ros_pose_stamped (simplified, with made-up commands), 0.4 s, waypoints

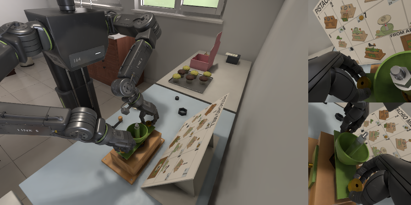R 519 -200 129, -3 2 -100, 62 79 0, 20, tips 12 22 104, 21 54 105, 6 55 105, -9 36 47, -18 35 43. L 518 -41 129, -2 1 -100, -76 -64 1, 20, tips 14 -22 104, 20 -54 106, 5 -55 105, -9 -36 47, -18 -35 43. Base. Camera 771 -409 591, -42 67 -62, 83 56 4
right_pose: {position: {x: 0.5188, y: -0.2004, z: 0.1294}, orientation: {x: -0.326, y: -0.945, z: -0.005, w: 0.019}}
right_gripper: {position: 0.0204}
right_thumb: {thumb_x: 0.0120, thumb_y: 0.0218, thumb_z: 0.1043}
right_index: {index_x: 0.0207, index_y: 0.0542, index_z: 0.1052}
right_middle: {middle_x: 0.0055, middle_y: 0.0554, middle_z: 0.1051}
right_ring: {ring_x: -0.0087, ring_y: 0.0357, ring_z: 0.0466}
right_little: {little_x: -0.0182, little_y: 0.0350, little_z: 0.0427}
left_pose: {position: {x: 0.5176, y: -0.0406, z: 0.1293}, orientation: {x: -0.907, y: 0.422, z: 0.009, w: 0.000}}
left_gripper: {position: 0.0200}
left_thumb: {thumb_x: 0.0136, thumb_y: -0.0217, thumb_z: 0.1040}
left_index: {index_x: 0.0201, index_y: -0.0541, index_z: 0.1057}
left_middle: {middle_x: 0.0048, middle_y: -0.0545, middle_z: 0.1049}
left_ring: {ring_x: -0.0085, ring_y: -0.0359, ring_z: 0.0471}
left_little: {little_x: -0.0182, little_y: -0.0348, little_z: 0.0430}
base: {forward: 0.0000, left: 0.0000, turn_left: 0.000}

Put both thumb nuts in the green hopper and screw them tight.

right_pose: {position: {x: 0.5187, y: -0.2011, z: 0.1244}, orientation: {x: -0.326, y: -0.945, z: -0.001, w: 0.005}}
right_gripper: {position: 0.0054}
right_thumb: {thumb_x: 0.0160, thumb_y: 0.0408, thumb_z: 0.0988}
right_index: {index_x: 0.0182, index_y: 0.0437, index_z: 0.1022}
right_middle: {middle_x: 0.0055, middle_y: 0.0484, middle_z: 0.1021}
right_ring: {ring_x: -0.0080, ring_y: 0.0344, ring_z: 0.0477}
right_little: {little_x: -0.0176, little_y: 0.0342, little_z: 0.0434}
left_pose: {position: {x: 0.5186, y: -0.0401, z: 0.1244}, orientation: {x: -0.909, y: 0.418, z: 0.001, w: -0.003}}
left_gripper: {position: 0.0057}
left_thumb: {thumb_x: 0.0146, thumb_y: -0.0407, thumb_z: 0.0985}
left_index: {index_x: 0.0179, index_y: -0.0431, index_z: 0.1017}
left_middle: {middle_x: 0.0047, middle_y: -0.0470, middle_z: 0.1019}
left_ring: {ring_x: -0.0079, ring_y: -0.0344, ring_z: 0.0476}
left_little: {little_x: -0.0176, little_y: -0.0339, little_z: 0.0439}
base: {forward: 0.0008, left: 0.0003, turn_left: 0.000}
